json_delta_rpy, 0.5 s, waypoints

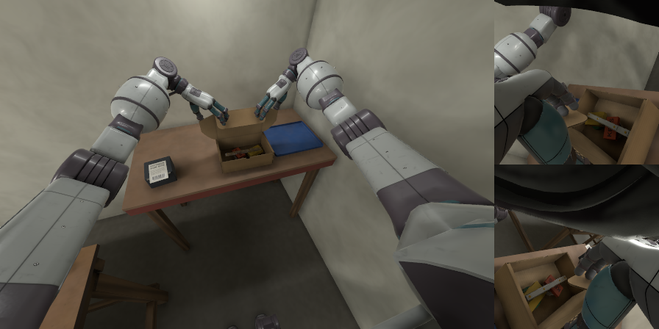R 813 -326 223, 13 29 -95, -50 84 19, 90, tips 21 3 153, 30 111 155, 6 116 154. L 820 -60 228, 12 -29 -95, 56 81 -18, 90, tips 21 -3 153, 30 -113 155, 6 -113 154. Base. Camera 141 -22 665, 64 -19 -75, -28 -96 0

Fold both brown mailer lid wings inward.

{"right": {"position": {"x": -15.1, "y": 11.8, "z": -8.3}, "rotation": {"roll": -0.7, "pitch": 2.2, "yaw": -19.0}, "grip": 0.75, "thumb": {"thumb_x": 0.6, "thumb_y": -0.1, "thumb_z": 0.9}, "index": {"index_x": 0.5, "index_y": 1.2, "index_z": 0.2}, "middle": {"middle_x": 0.5, "middle_y": -5.4, "middle_z": 1.1}}, "left": {"position": {"x": -15.7, "y": -10.4, "z": -6.5}, "rotation": {"roll": -0.1, "pitch": 2.1, "yaw": 19.1}, "thumb": {"thumb_x": 1.0, "thumb_y": 0.0, "thumb_z": 0.0}, "index": {"index_x": -0.5, "index_y": 0.3, "index_z": 0.1}, "middle": {"middle_x": 0.0, "middle_y": 0.1, "middle_z": 0.0}}, "base": {"forward": 0.0, "left": 0.1, "turn_left": 0.0}}
